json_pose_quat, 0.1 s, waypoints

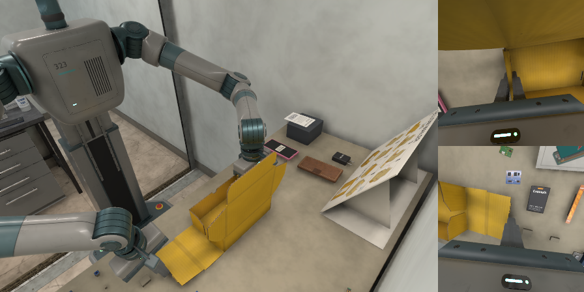R 643 -165 23, 2 25 -97, -5 -97 -25, 0. L 662 211 29, 1 1 -100, -6 -100 -1, 9. Base. Camera 1050 -300 715, -58 56 -60, 73 68 -8
{"right": {"position": [0.643, -0.165, 0.023], "rotation": [0.124, -0.992, 0.027, -0.005], "gripper": 0.000}, "left": {"position": [0.662, 0.211, 0.029], "rotation": [0.003, -1.000, 0.028, -0.003], "gripper": 0.009}, "base": [0.000, 0.000, 0.000]}

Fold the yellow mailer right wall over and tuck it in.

{"right": {"position": [0.643, -0.153, 0.033], "rotation": [0.273, -0.962, 0.026, -0.009]}, "left": {"position": [0.662, 0.208, 0.019], "rotation": [0.006, -0.999, 0.031, 0.000], "gripper": 0.005}}
